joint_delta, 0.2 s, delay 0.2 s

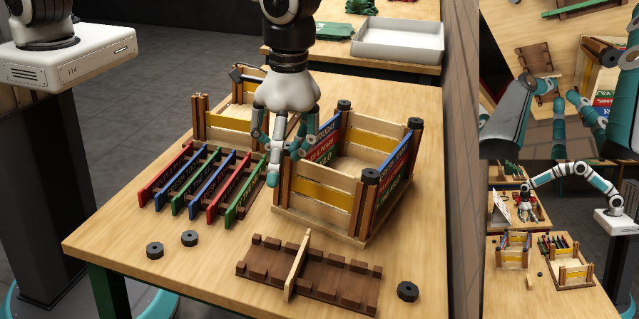R joints 14 45 73 2 61 -40, 703 -147 202, 3 3 -100, 90 42 4, 20, tips 0 -18 146, 112 -36 130, 11 15 147, -11 14 147, -113 -37 129. Torso joints 723. Base. Camera 866 -762 558, -32 80 -51, 93 38 0

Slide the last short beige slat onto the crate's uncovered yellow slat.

R533663291483551627500t500500500i501500500m500500500r500500500l500500500 B500500500
